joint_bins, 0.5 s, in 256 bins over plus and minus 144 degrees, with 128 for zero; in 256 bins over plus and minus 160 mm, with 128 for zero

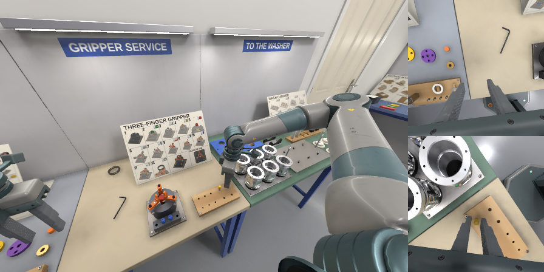R joints 106 59 -119 130 -94 73 24, 455 -302 48, 0 0 -100, -71 70 0, 22. L joints 104 61 -95 129 -81 91 -111, 460 294 162, 0 0 -100, 0 -100 0, 54. Torso joints 663. Base. Camera 135 -37 586, 75 -34 -57, -41 -91 0

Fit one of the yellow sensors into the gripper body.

128 128 128 128 128 128 128 45 128 128 128 128 128 128 128 108 128 128 128 128
